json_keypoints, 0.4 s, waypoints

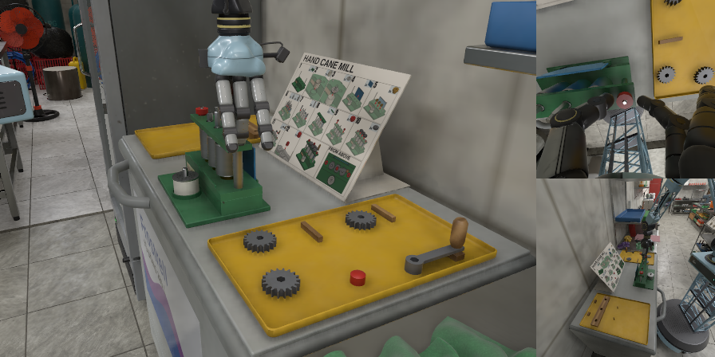R 468 -312 1041, -1 0 -100, -52 -85 1, 39, tips 0 -32 176, 30 120 161, 0 30 178, -30 121 160. Base. Camera -67 -924 1286, 65 65 -39, 70 -71 0
{"arm": {"points": [468.9, -311.4, 1161.3, 483.7, -286.8, 1041.2, 452.9, -337.1, 1041.5], "thumb": [0.0, -32.1, 175.8], "index": [30.3, 119.6, 161.5], "middle": [0.0, 30.1, 177.8], "ring": [-30.3, 121.3, 160.1]}, "base": [0.0, 0.0, 0.000]}

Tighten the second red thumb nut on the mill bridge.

{"arm": {"points": [470.2, -312.2, 1161.1, 461.4, -283.4, 1041.2, 478.7, -340.0, 1040.9], "thumb": [0.0, -31.5, 175.7], "index": [30.3, 125.1, 156.8], "middle": [0.0, 29.8, 177.8], "ring": [-30.3, 124.2, 157.1]}, "base": [0.0, 0.0, -0.001]}
